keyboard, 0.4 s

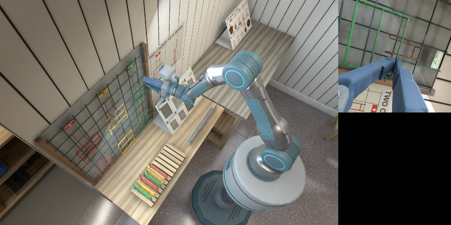R -109 902 716, -93 0 37, 0 -100 0, 2. Base. Camera 1467, 2 87 50, 100 -2 0

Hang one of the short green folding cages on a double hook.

> a6 f19 w4 x2
